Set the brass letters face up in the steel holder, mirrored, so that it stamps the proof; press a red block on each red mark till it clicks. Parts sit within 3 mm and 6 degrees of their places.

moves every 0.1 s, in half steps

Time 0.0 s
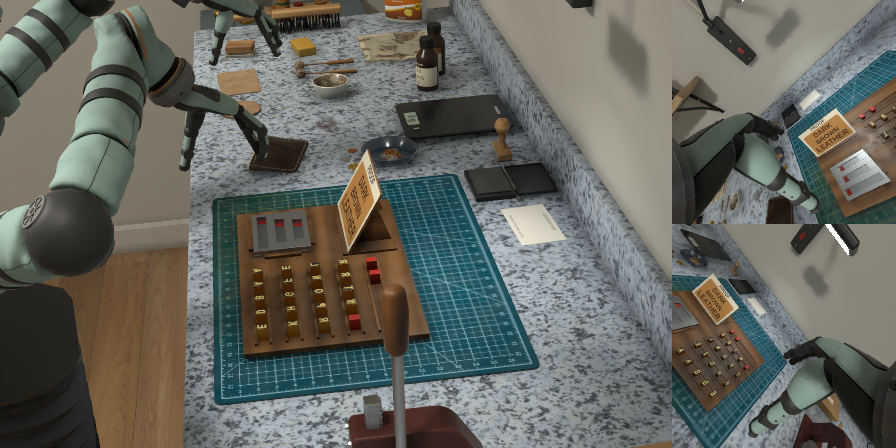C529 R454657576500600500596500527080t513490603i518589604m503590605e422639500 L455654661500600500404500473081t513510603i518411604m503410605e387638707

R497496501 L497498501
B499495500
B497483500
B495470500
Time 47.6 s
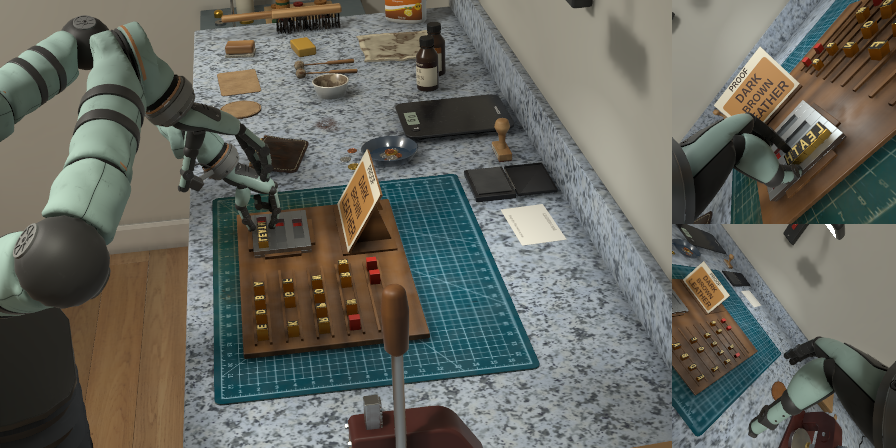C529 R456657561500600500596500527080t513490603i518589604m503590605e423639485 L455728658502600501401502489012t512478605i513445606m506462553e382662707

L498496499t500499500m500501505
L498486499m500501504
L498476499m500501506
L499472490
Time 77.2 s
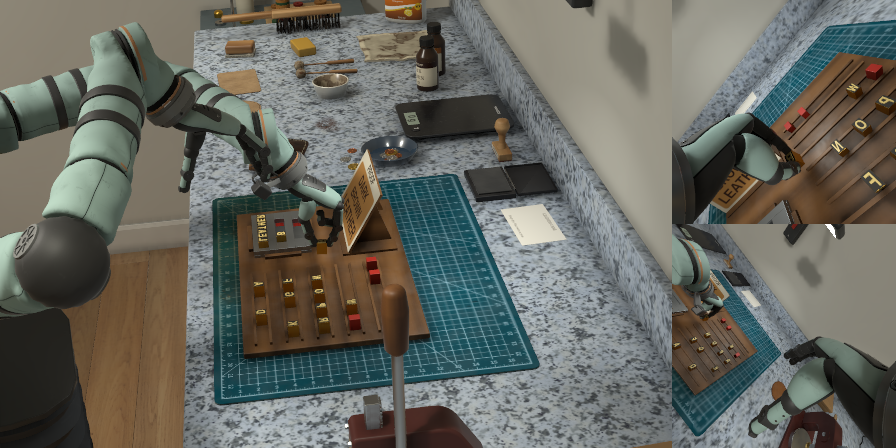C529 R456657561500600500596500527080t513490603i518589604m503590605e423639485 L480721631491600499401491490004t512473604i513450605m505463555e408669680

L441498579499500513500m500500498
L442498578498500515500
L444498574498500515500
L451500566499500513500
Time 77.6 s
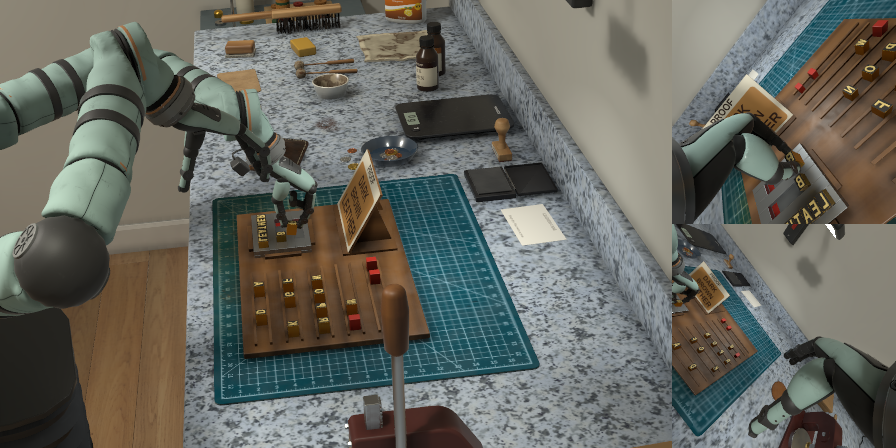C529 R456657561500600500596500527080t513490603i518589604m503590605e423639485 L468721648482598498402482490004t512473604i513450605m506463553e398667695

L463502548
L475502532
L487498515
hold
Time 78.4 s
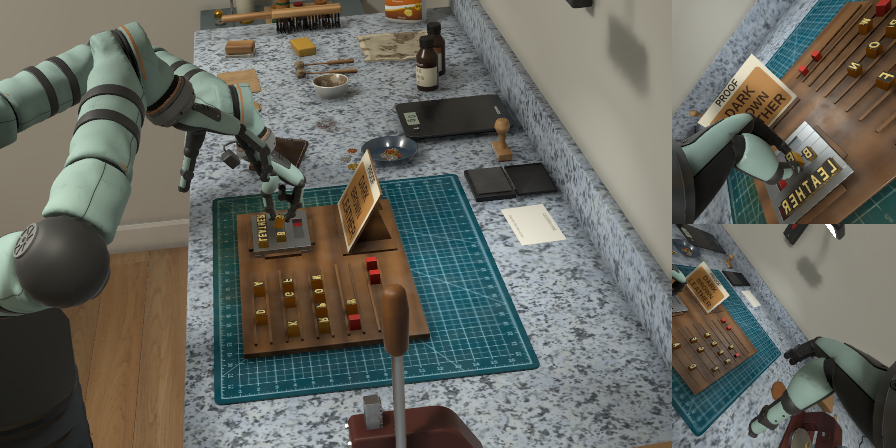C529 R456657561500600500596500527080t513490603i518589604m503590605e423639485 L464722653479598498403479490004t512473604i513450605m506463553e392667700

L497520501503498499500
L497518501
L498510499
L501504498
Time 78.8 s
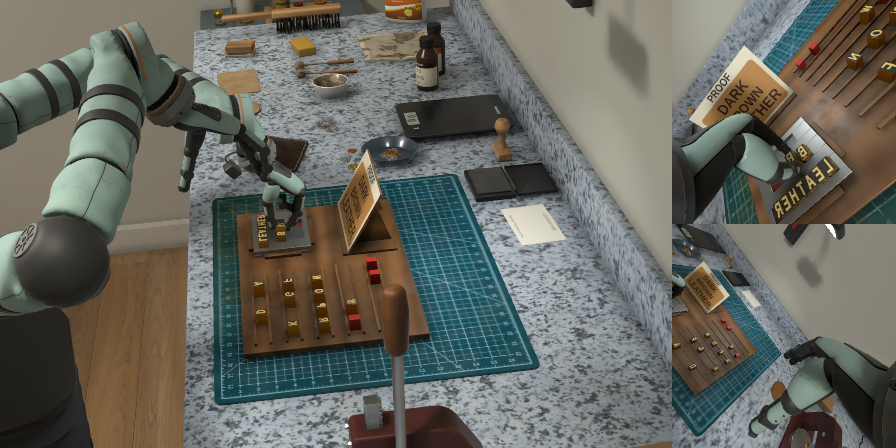C529 R456657561500600500596500527080t513490603i518589604m503590605e423639485 L464726653479598499403479489004t512473604i513450605m506463553e393669700

L503500499500500496500
L498500499502500488500
L492502498502500480500
L489506496503500474500
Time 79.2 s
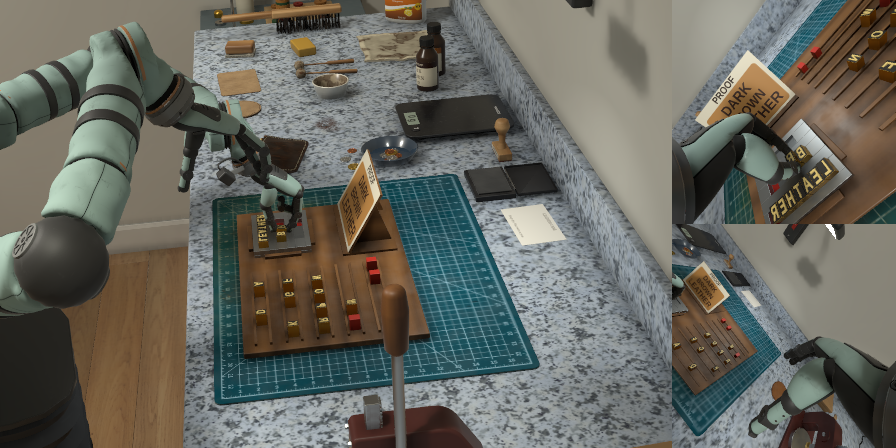C529 R456657561500600500596500527080t513490603i518589604m503590605e423639485 L464727653490600500401490489004t513474604i513450605m506463553e391670701

L489506496503500474500
L492502498501500482500
hold
hold
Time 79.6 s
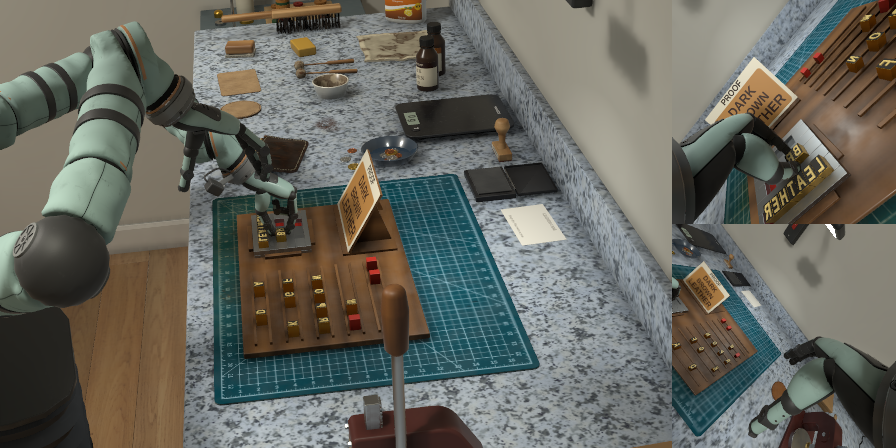C529 R456657561500600500596500527080t513490603i518589604m503590605e423639485 L463728653501600501401501489004t513473604i513450605m506463553e388672704

hold
Lt501493498i501507498
Lt501500500i500501500
Lt500501500i500499500
Lt500502500i500499500
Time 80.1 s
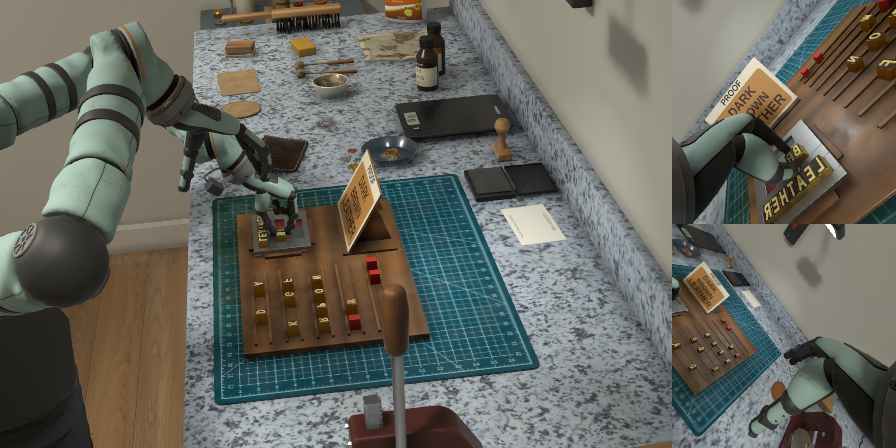C529 R456657561500600500596500527080t513490603i518589604m503590605e423639485 L463728653501600501401501489006t513474604i513449606m506463553e388672704

Lt500502500i500498500
Lt500503500i500498500
Lt500504500i500498499
hold
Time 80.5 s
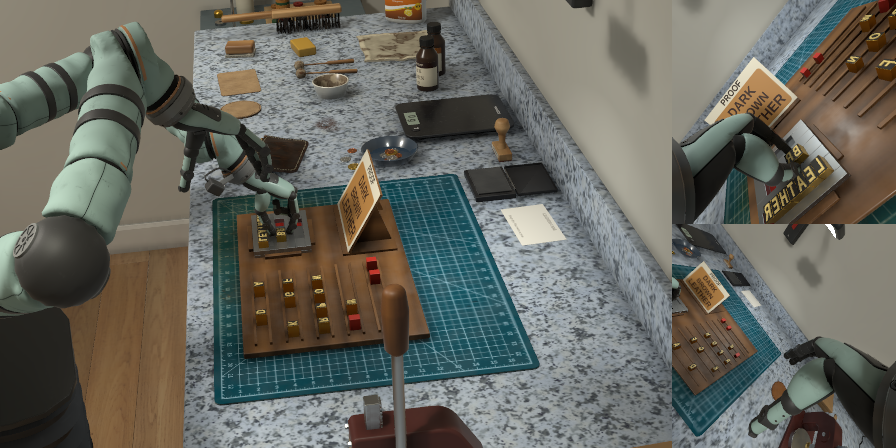C529 R456657561500600500596500527080t513490603i518589604m503590605e423639485 L463728653501600501401501489008t512475604i513447606m505463553e388672704

Lt501505501
hold
L496492500t501505501
L496482500t501506500
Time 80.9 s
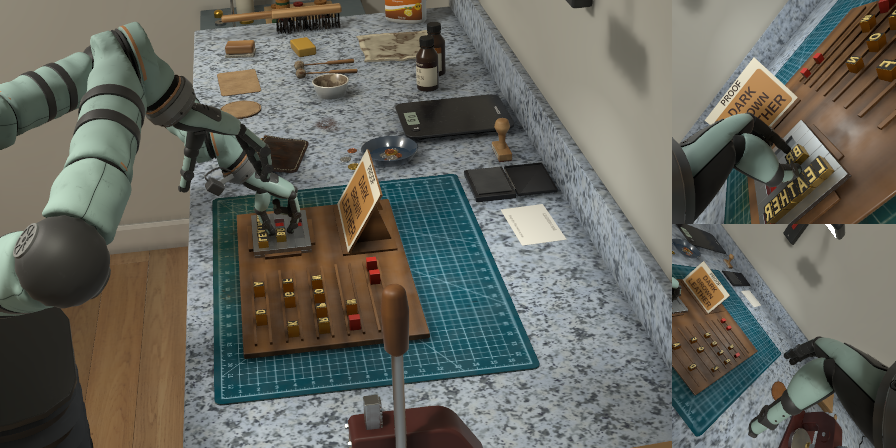C529 R456657561500600500596500527080t513490603i518589604m503590605e423639485 L463728653501600501401501489010t513477604i513446605m505463553e388672704

L498474495t500505500
L503474486
L511478469t500499500i500499500m500500501
L518486444t500496500m500500505
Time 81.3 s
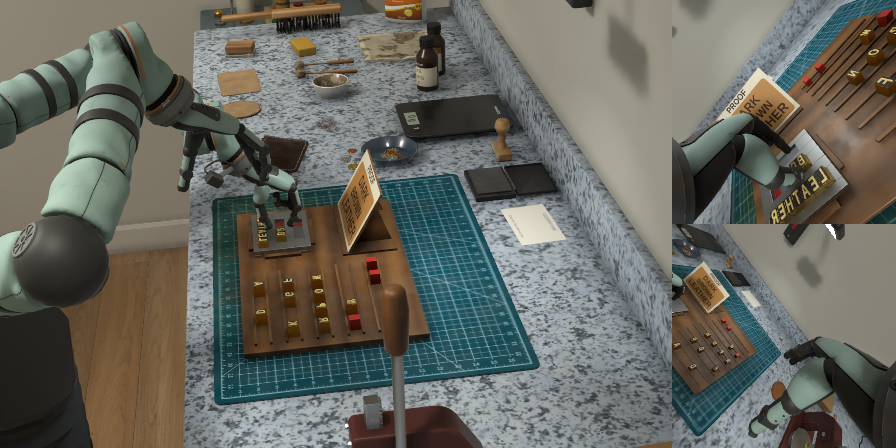C529 R455657561500600500596500527080t513490603i518589604m503590605e423639485 L464723649501600501401501489014t513481604i513445605m505463553e391670702

L524492429500500500500m500501506e553496452
L526498425e554500446
L526496425m500500502e550504444
L524496426498502499500m500500502e543502444
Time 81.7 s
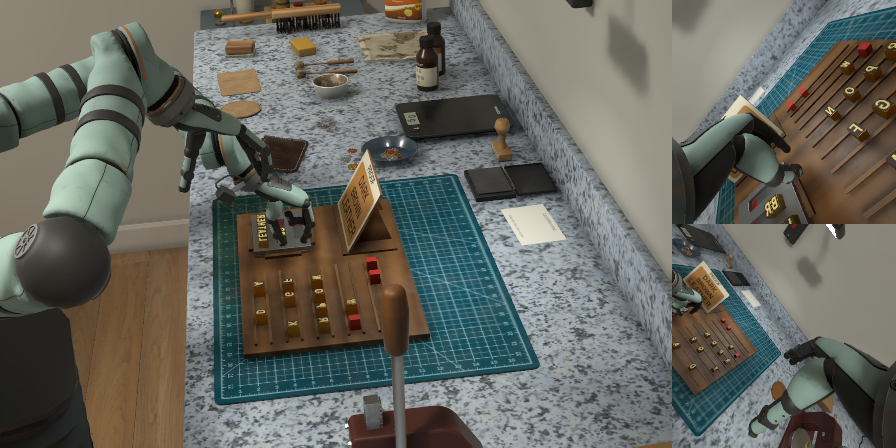C529 R456657561500600500596500527080t513490603i518589604m503590605e424639485 L470723633500600501401500489010t513477604i513444605m506464559e402669690

L522496429e539504444
L524496429m500500502
L524500429m500500502
L525500427500502500500
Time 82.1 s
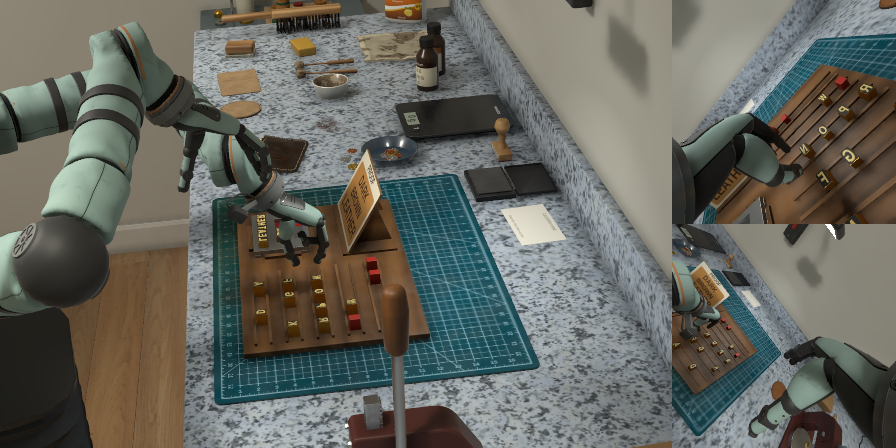C529 R456657561500600500596500527080t513490603i518589604m503590605e423639485 L476723617500600501401500490010t513477604i513444605m506464561e410670676

L520502436m500499501
L514502455498500499500
L507500476
hold
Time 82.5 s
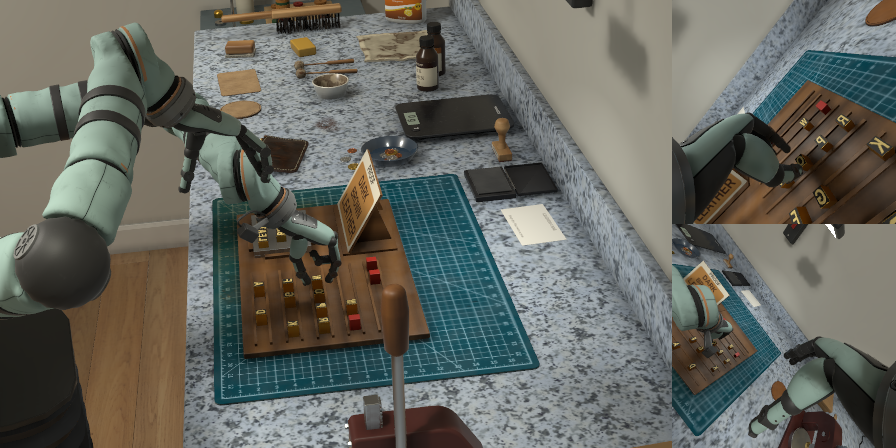C529 R456657561500600500596500527080t513490603i518589604m503590605e423639485 L480724606499600500401499490011t513477604i513444605m506463562e414671666

hold
hold
hold
L497512501500498500500t500502500i500498500
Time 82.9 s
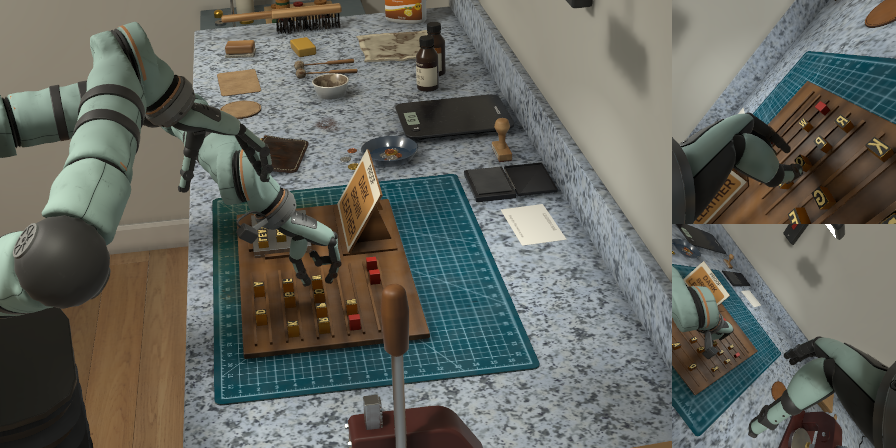C529 R456657561500600500596500527080t513490603i518589604m503590605e423639485 L480724606500600500401500490011t513477604i513444605m506463562e414672666

L497526501500496500500
L499522502
L498514503
hold
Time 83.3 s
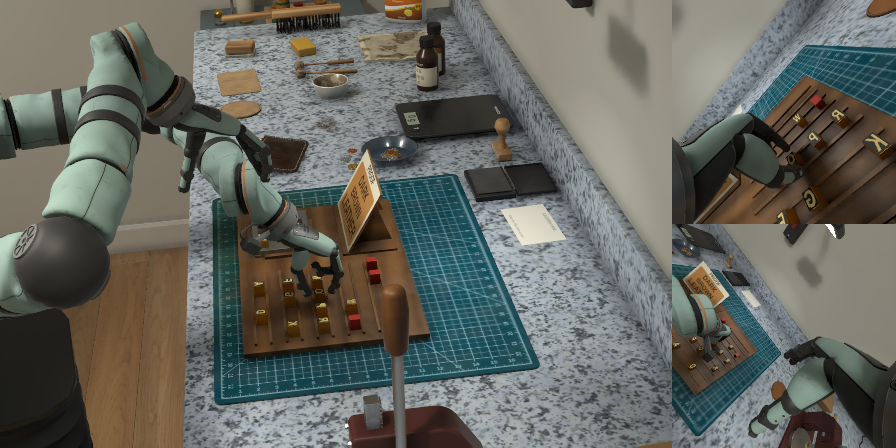C529 R456657561500600500596500527080t513490603i518589604m503590605e423639485 L480729606499600500401499488013t513479604i513443605m506463562e415675665

hold
L497496501
hold
Lt500497500i500501500
Lt500495500i500503500
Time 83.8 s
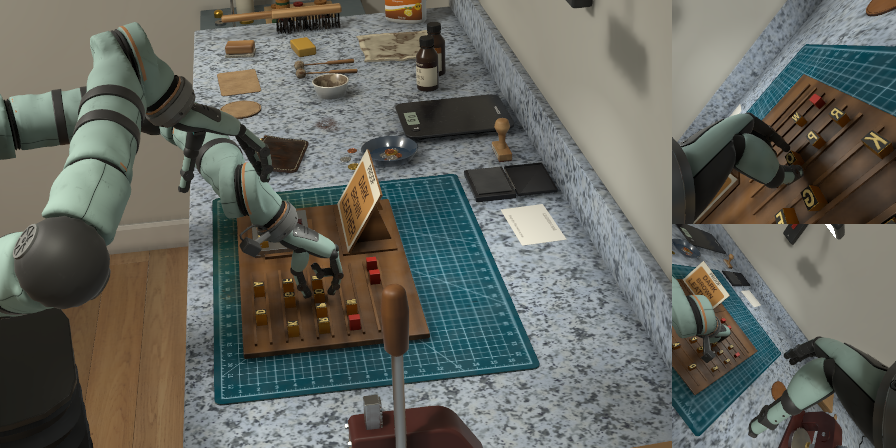C529 R456657561500600500596500527080t513490603i518589604m503590605e423639485 L480729606499600500401499488012t513478604i513443605m506463562e415675665

Lt500495500
Lt500496500i500503500
Lt500496500i500503500
Lt500496500i500503500
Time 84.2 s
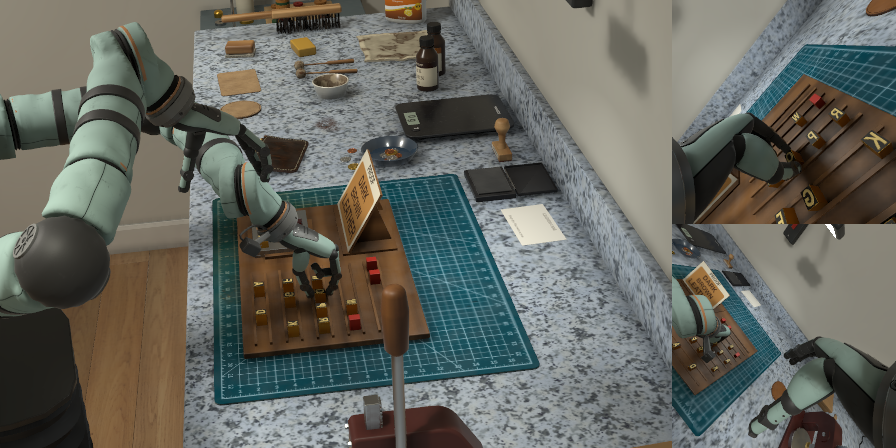C529 R456657561500600500596500527080t513490603i518589604m503590605e423639485 L480729606499600500401499488006t513473605i513446605m506463562e415675665

Lt500501500i500503500
Lt500499500i499500500
Lt500494498i500505499
Lt501487496i502509497m500500497
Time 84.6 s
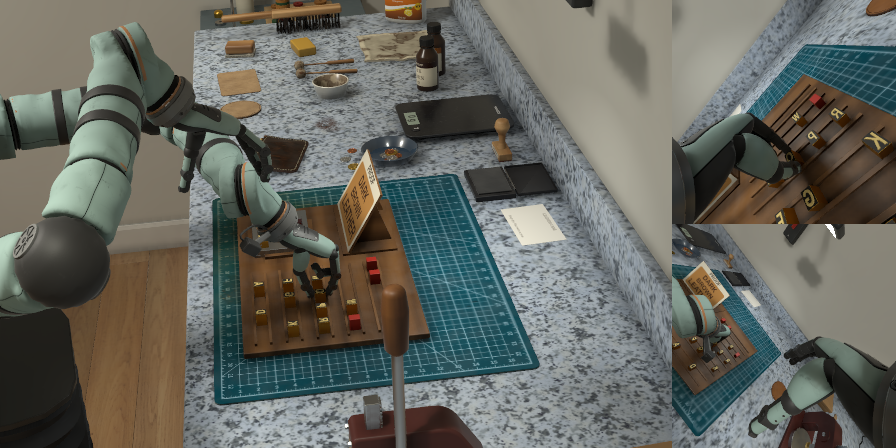C529 R456657561500600500596500527080t513490603i518589604m503590605e423639485 L480729606499600500401499488005t513473604i513447605m506463562e415675665

L497494501t501486495i502512496
L497482501
L496466502t501487496i502512496m500500497
L494462510499500502500
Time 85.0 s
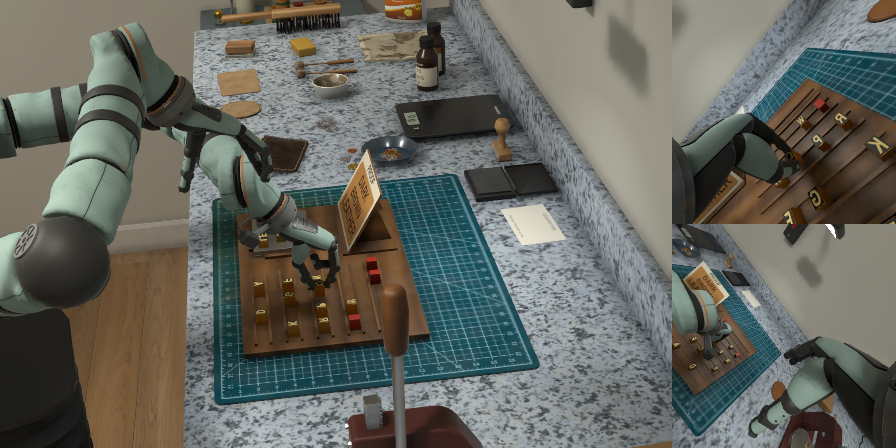C529 R456657561500600500596500527080t513490603i518589604m503590605e423639485 L480725606499600500401499488003t513471604i513448605m506463558e415673666

L492464523500500504500m500500497
L482476547499500506500
L475488569498500508500m500500498
L472494581499500511500
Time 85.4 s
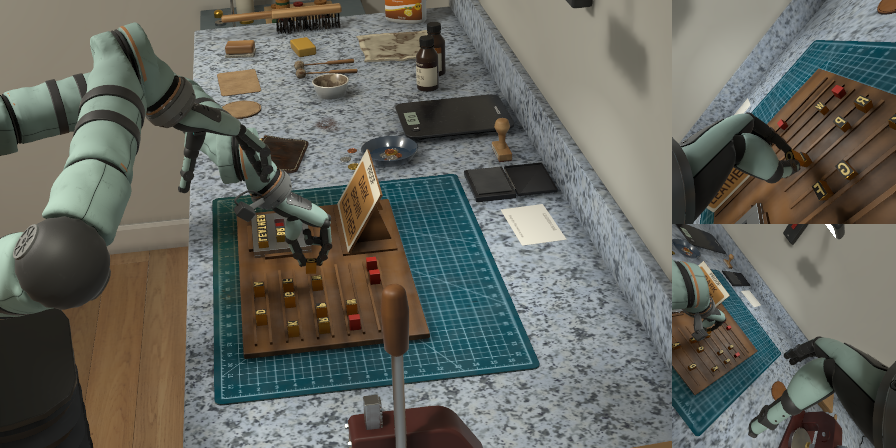C529 R456657561500600500596500527080t513490603i518589604m503590605e423639485 L476721618494600499401494488003t513471604i514448605m506463556e411670674

L470496584499502511500m500500498
L469498586499502511500
L469498586499500511500
L469498586500500512500m500499498
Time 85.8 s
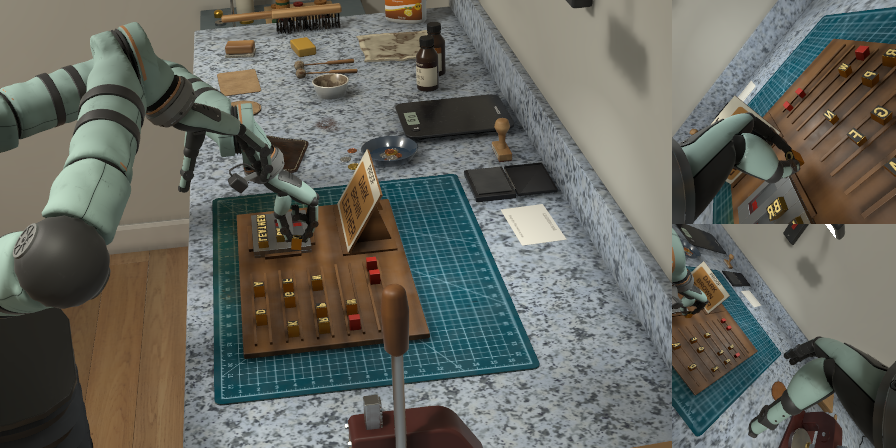C529 R456657561500600500596500527080t513490603i518589604m503590605e423639485 L470721636487599498401487489003t513471604i514448605m506463554e403669689

L469498586500502512500
L470500584499502511500
L473500576499500511500
L480500555
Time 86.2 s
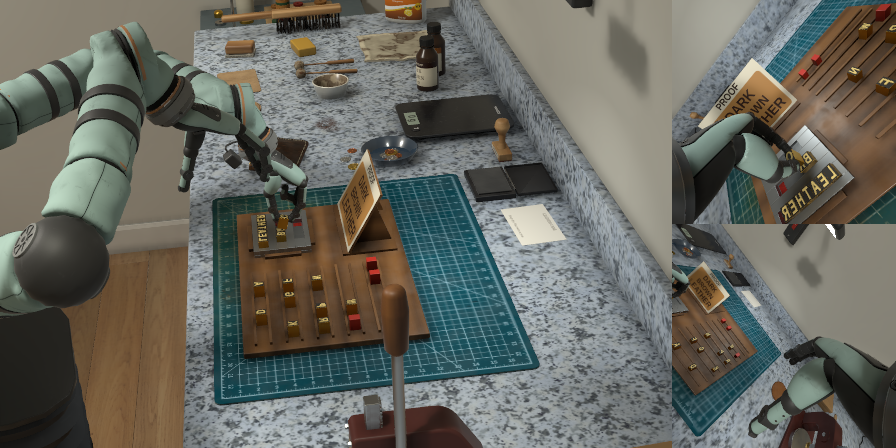C529 R456657561500600500596500527080t513490603i518589604m503590605e423639485 L464721654480598498403480490004t513471604i514448605m506462552e393669699

L487500534501500503500
L491500516
L495498504
hold
hold
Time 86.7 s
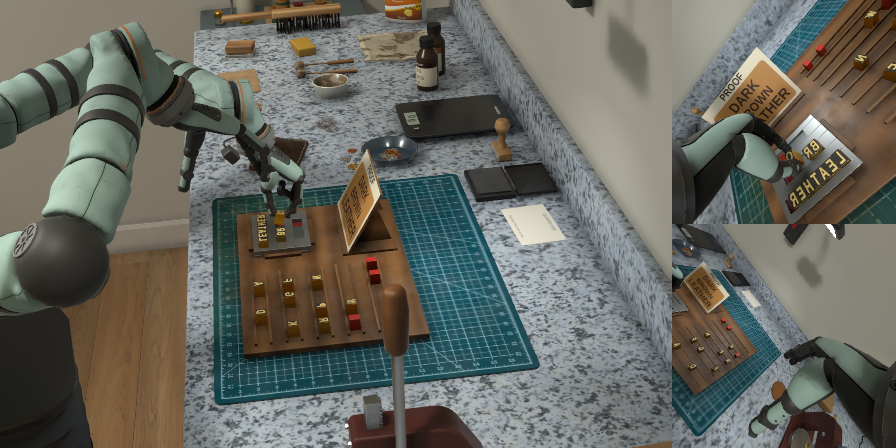C529 R456657561500600500596500527080t513490603i518589604m503590605e423639485 L463722657479598498403479490004t513471604i514448605m506462552e390669702

L497510498502494497500t502488496
L494520499504488493500
L496518500503492495500
L498510499
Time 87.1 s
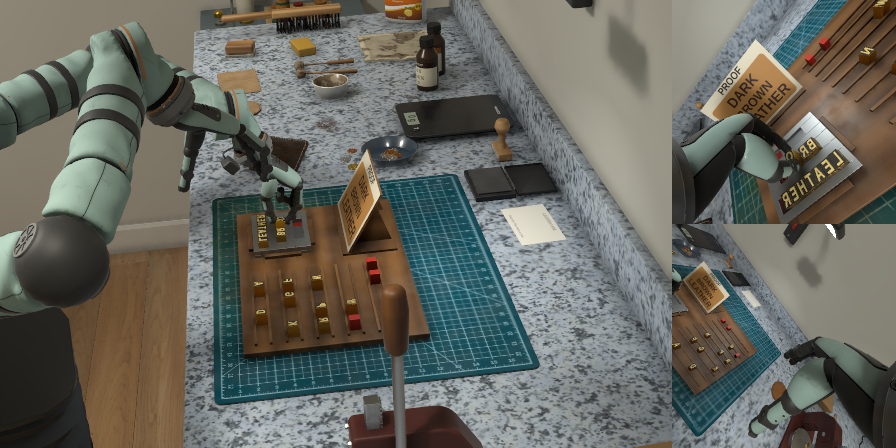C529 R456657561500600500596500527080t513490603i518589604m503590605e423639485 L463725657482598499403482485004t513471604i514448605m506462552e390670702

L501504498
L503502499501500498500
L499502497502500488500e495500504
L493502496503500479500
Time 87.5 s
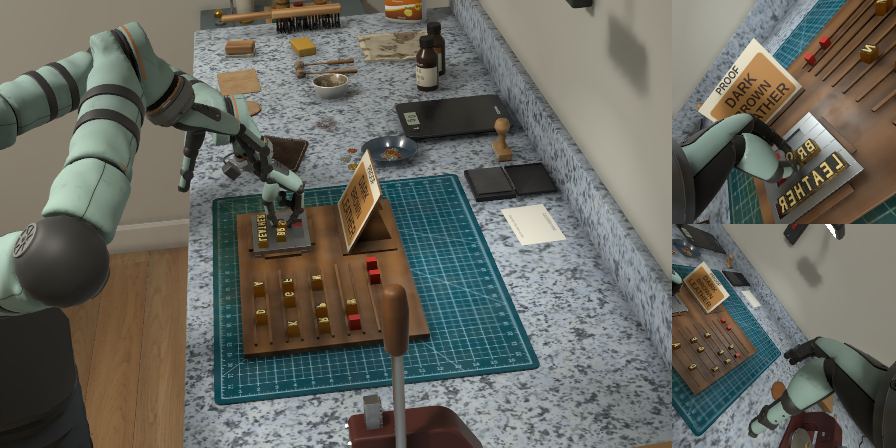C529 R456657561500600500596500527080t513490603i518589604m503590605e423639485 L464727657486599500402486484004t513472604i514449605m506462552e390671702

L490504497503500474500
L490506497503500474500
L492504498501500482500
hold
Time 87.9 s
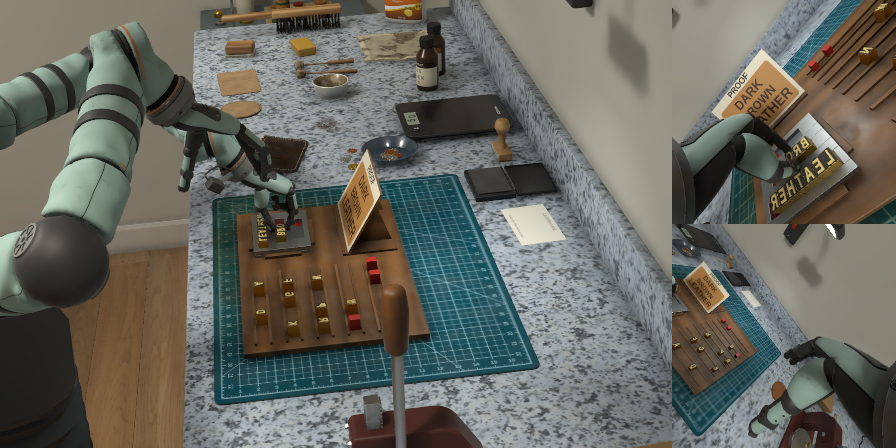C529 R456657561500600500596500527080t513490603i518589604m503590605e423639485 L463728656503600501401503484004t513472604i514448605m506462552e386673705

Lt503487496
hold
Lt502490497i500509497
Lt500497499i500503499
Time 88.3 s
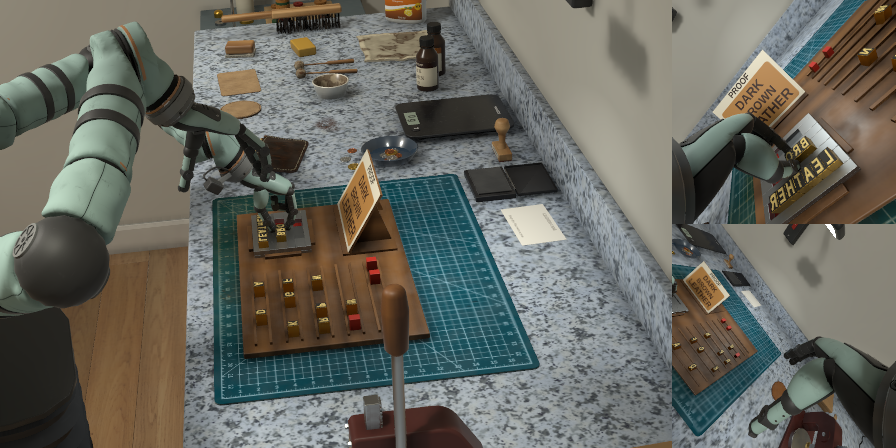C529 R456657561500600500596500527080t513490603i518589604m503590605e423639485 L463728656503600501401503484004t513472604i513448605m506462552e386673705

Lt500501500i501500500
Lt500502500i501499500
Lt500502500i500498500
Lt500502500
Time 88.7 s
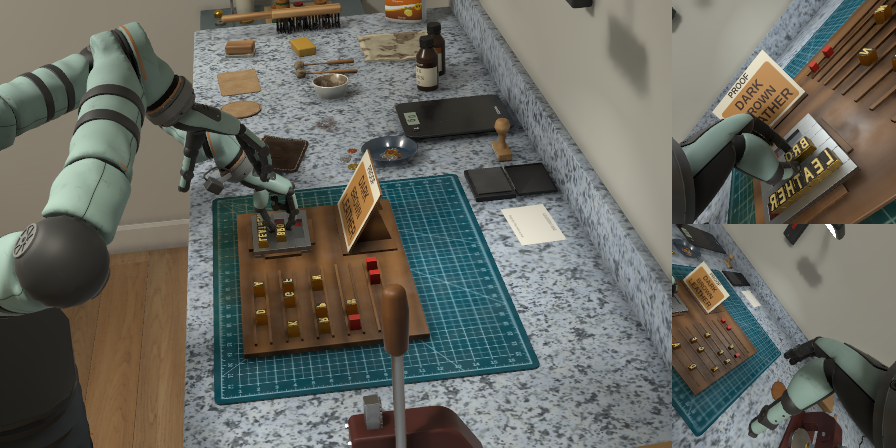C529 R456657561500600500596500527080t513490603i518589604m503590605e423639485 L463728656503600501401503484006t513473604i514446605m506462552e386673705

L497496501i500499500
L497486501t500502500
L498476499t500503500i500501500
L502472492t500501500i500501500
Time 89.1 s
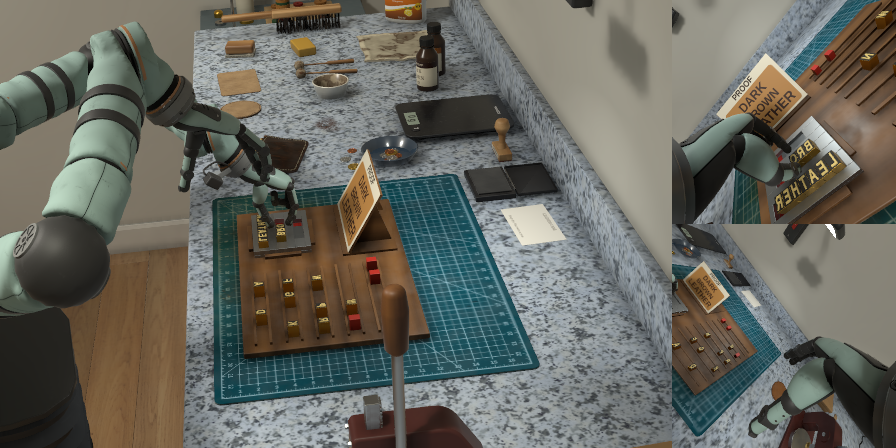C529 R456657561500600500596500527080t513490603i518589604m503590605e423639485 L463725656503600501401503484009t513475604i514446605m506462552e386672705

L507474479t500502500m500501504
L520482456500502500500i499499500m500502506
L532492435499502502500m500501507
L539496423501502503500m500500505
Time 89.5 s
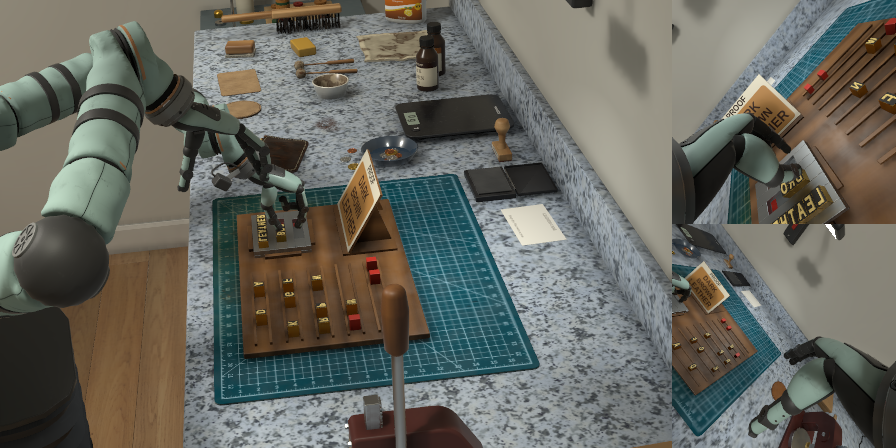C529 R456657561500600500596500527080t513490603i518589604m503590605e423639485 L468723645502600501401502485010t513477604i513445605m506464559e393671699

L540496417500502500500m499500504
L541496415500504500500
L540496417
L540496417498502499500m500500501
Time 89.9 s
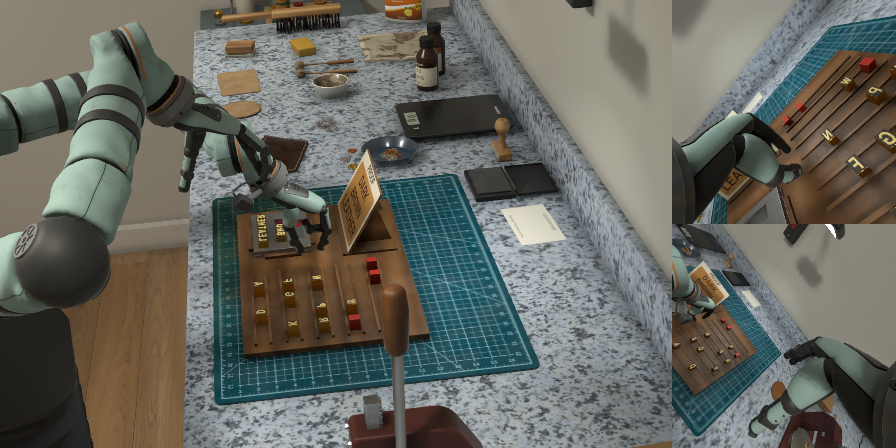C529 R456657561500600500596500527080t513490603i518589604m503590605e423639485 L478723626500600501401500487010t513477604i513445605m505464561e406673684

L540496417498502499500
L540496417498502499500
L540496417498504499500
L538500421
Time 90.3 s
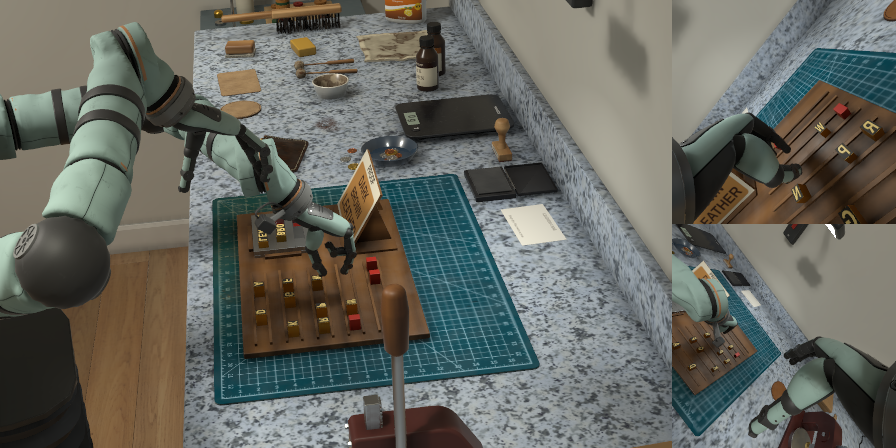C529 R456657561500600500596500527080t513490603i518589604m503590605e423639485 L487723608499600500401499489010t513477604i513445605m505464562e415674666

L535502430
L524502449499502497500
L513500468
L505498487
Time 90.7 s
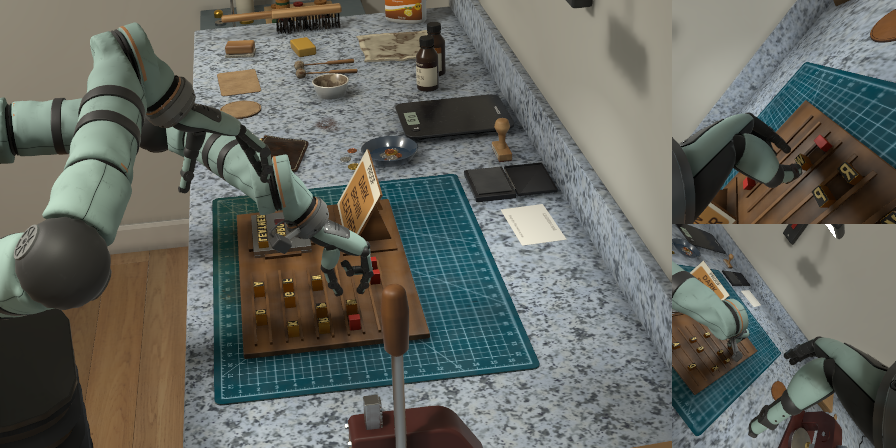C529 R456657561500600500596500527080t513490603i518589604m503590605e423639485 L492724597499600500401499490010t513477604i513445605m505464562e417676651

hold
hold
L497498501500500500500
L497498501
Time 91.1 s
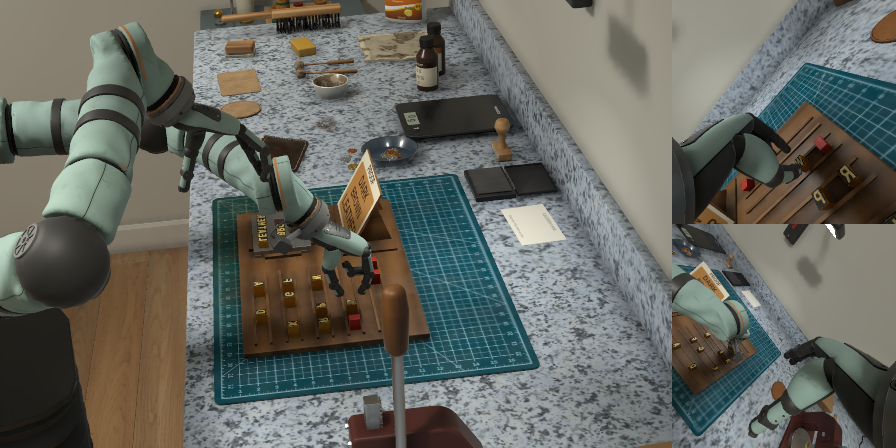C529 R456657561500600500596500527080t513490603i518589604m503590605e423639485 L492724597500600500400500490010t513477604i513445605m505464562e418676651

hold
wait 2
L496496502
L495496504e501494498
hold
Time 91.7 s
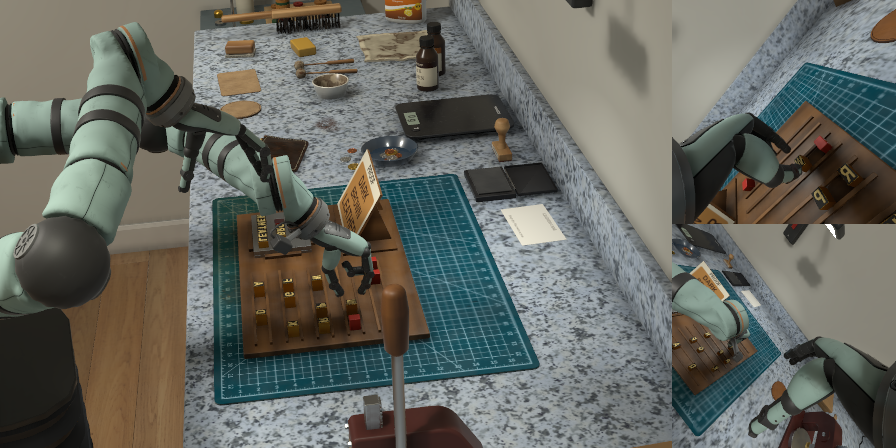C529 R456657561500600500596500527080t513490603i518589604m503590605e423639485 L492724598500600500400500490010t513477604i513445605m505464562e418675651

hold
L497496501
hold
L497504501t500502500i500498500
L497520501
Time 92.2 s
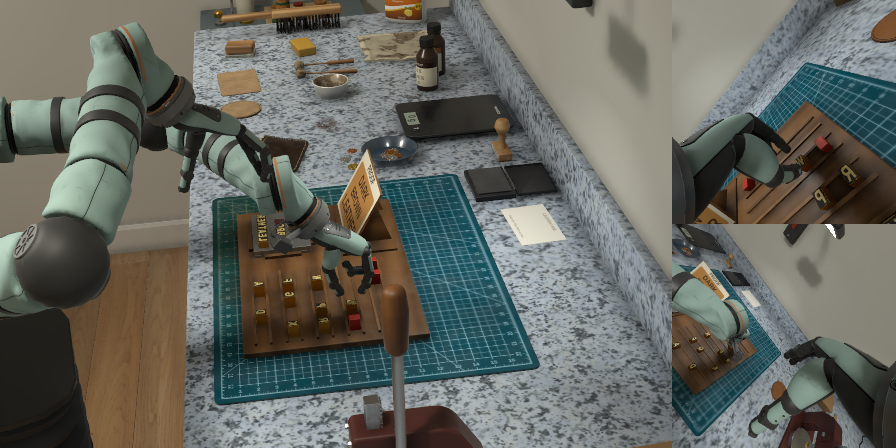C529 R456657561500600500596500527080t513490603i518589604m503590605e423639485 L492724598500600500400500490010t513477604i513444605m505464562e417675651

L497526501i500498500
L496518502
L496508502
hold
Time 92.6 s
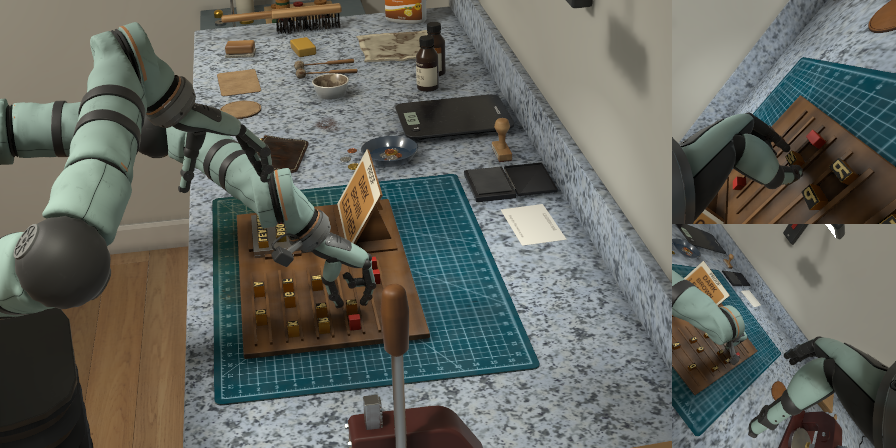C529 R456657561500600500596500527080t513490603i518589604m503590605e423639485 L492729598500600500400500490013t512478604i513443605m505464562e417678650

hold
hold
L496496502500502500500t500496500i500504500
hold
Li500504500
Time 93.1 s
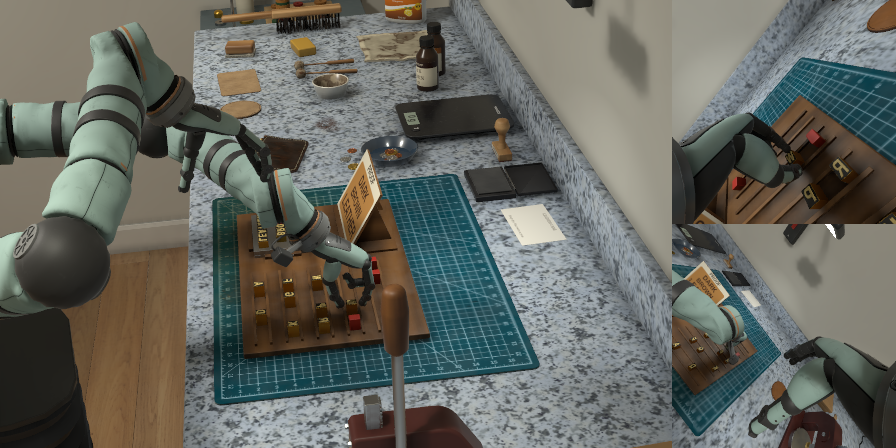C529 R456657561500600500596500527080t513490603i518589604m503590605e423639485 L492729598500600500400500491009t513476604i513445605m505464562e417678651

Lt500497500i500505500
Lt500497500i500505500
Li500505500
Lt500498500i500503499
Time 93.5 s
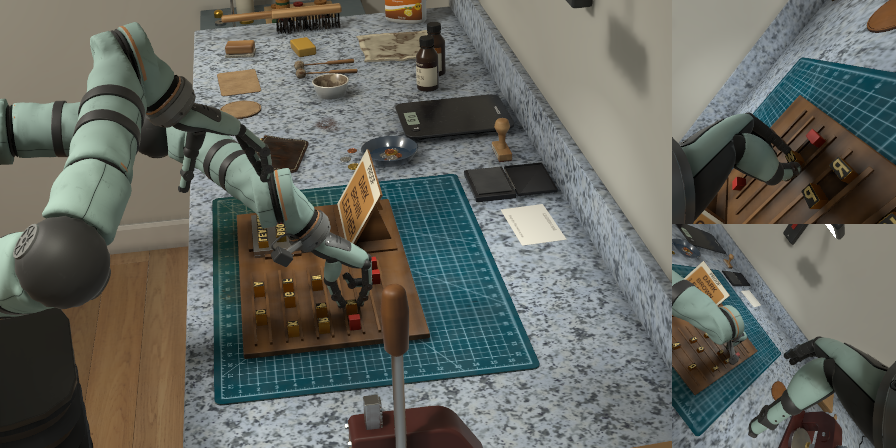C529 R456657561500600500596500527080t513490603i518589604m503590605e423639485 L492729598500600500400500491006t513474604i513448606m505464562e417678651

Lt501493498i501508497m500500498
L497498501t501488496i502512495m500500497
Lt501487496
L497488501t501486496i502512496m500500497
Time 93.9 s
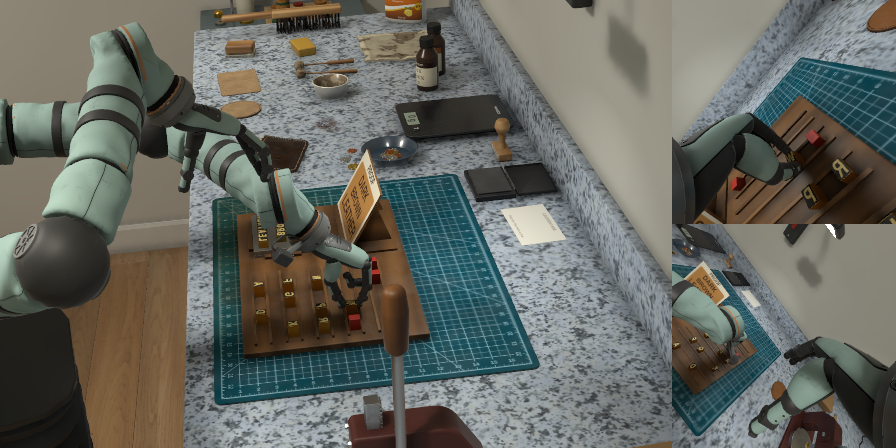C529 R456657561500600500596500527080t513490603i518589604m503590605e423639485 L492729598500600500400500491004t513474604i513450605m505464560e417678651

L497472501m500500497
L494462506
L491462516499500502500i502513495m500500497
L482470531500500504500
